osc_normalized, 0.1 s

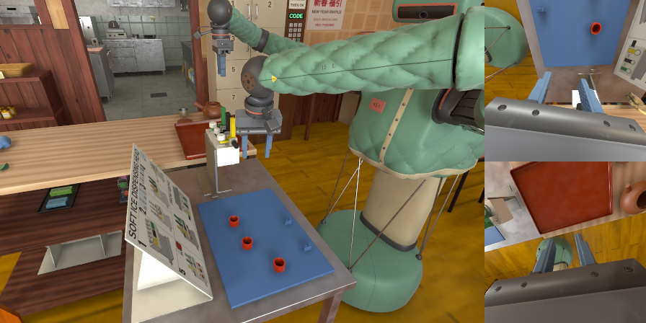R 624 -410 323, 0 0 -100, -15 -99 0, 36. L 699 31 195, -5 -14 -99, 93 -36 0, 49. Base. Camera 993 564 519, -37 -78 -50, -91 42 1

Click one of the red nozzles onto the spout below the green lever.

[0.000, 0.000, 0.000, 0.000, 0.000, 0.000, 0.35, -0.028, 0.053, -0.050, 0.145, -0.075, -0.095, 0.10, 0.000, 0.000, 0.000]
